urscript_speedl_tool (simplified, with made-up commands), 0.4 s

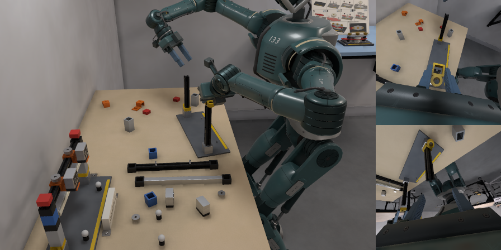R -17 473 1336, 59 76 -28, 42 0 91, 67. L 68 501 1026, -20 67 72, 96 0 27, 29. Base. Camera 734, -1 51 86, 100 1 0

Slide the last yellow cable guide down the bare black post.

right: speedl(in_tool([0.000, 0.000, 0.000, 0.00, 0.00, 0.00]), a=5)
right: rq_move(100)
left: speedl(in_tool([-0.011, -0.002, 0.014, -0.02, 0.00, 0.02]), a=5)
left: rq_move(255)
set_base([0.000, 0.000, 0.000])
